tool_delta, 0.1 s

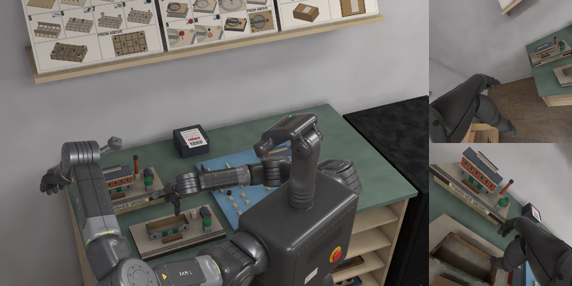R -126 1372 1455, -1 100 7, -39 -7 92, 55, tips 15 12 124, 23 82 125, 7 82 125, -10 41 66, -21 39 59. L -335 953 1035, 1 100 0, 71 0 -71, 96, tips 15 12 123, 21 -106 124, 4 -106 125, -13 -107 122, -28 -104 102. Base. Camera 1454, 1 60 80, 100 -1 0

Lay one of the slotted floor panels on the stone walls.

R436516501502500502501t500499500i500500500m500500500r500500500l501500499 L500500500
